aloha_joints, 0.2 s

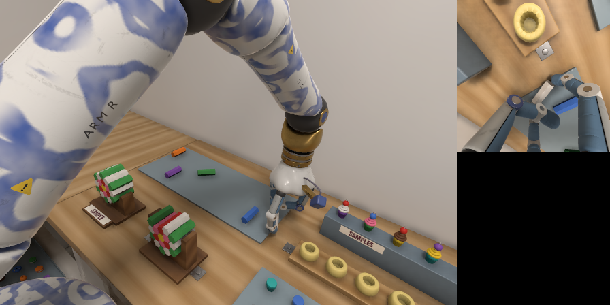R joints 19 40 2 90 -3 50 -122, 551 -160 846, 0 -1 -100, -28 96 -1, 58, tips 0 28 102, 36 20 147, -35 20 146. Torso joints 481. Base. Camera 81 -240 1252, 79 39 -48, 47 -88 7
[0.340, 0.696, 0.042, 1.570, -0.047, 0.876, -2.132, 0.41, 0.000, 0.028, 0.102, 0.036, 0.020, 0.147, -0.035, 0.020, 0.146, 0.481, 0.000, 0.000, 0.000]

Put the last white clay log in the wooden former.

[0.340, 0.698, 0.042, 1.574, -0.047, 0.868, -2.132, 0.41, 0.000, 0.028, 0.103, 0.036, 0.021, 0.147, -0.036, 0.021, 0.146, 0.481, 0.000, 0.000, 0.000]
